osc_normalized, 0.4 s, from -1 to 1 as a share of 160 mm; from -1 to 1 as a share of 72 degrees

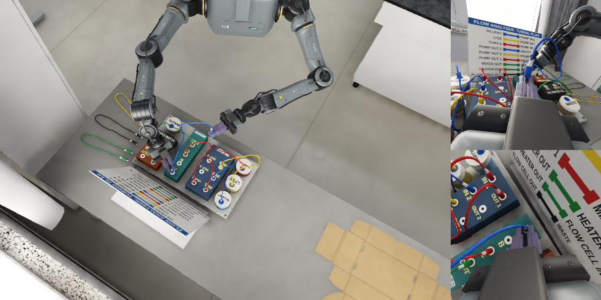R 767 -272 841, 45 37 -82, 63 -77 0, 11. L 636 -102 924, 63 -78 0, -78 -63 0, 4. Base. Camera 1330 -77 2249, -42 2 -91, -4 100 4

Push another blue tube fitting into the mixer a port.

[-0.013, -0.012, -0.072, -0.004, 0.005, -0.007, 1.00, 0.000, 0.000, 0.000, 0.000, 0.000, 0.000, 1.00, 0.000, 0.000, 0.000]
